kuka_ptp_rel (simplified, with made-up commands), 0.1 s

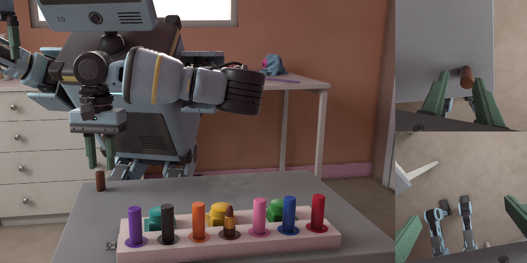R joints 163 35 -79 96 -57 115 -108, 455 -167 302, 0 0 -100, 0 -100 0, 110. L joints 132 32 -81 110 -84 100 -98, 489 111 69, 0 1 -100, 4 -100 -1, 32. Torso joints 191. Base. Camera 1221 516 346, -94 -24 -25, -25 97 -1

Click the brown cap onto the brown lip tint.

L: PTP_REL {A1 -0.06, A2 -0.24, A3 -0.06, A4 0.14, A5 -0.06, A6 -0.07, A7 0.37}
